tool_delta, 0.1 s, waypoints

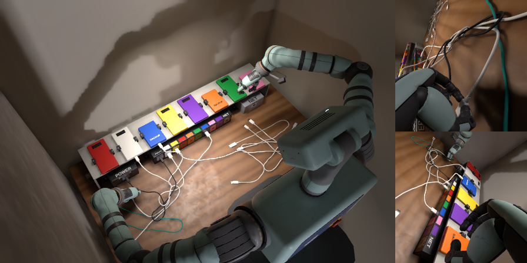R 225 1030 859, -3 100 9, -94 0 -33, 10, tips 15 24 90, 14 55 91, 5 37 63. L -238 1256 490, -15 95 26, -87 0 -50, 3, tips 15 -28 90, 15 -49 91, 6 -37 54. Base. Camera 2074, 2 84 54, 100 -2 0

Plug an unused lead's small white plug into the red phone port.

R500500500500500500501t500500500i500501500m500500501 L500500500500500500497t501495498i500505498m500499498 B500500500
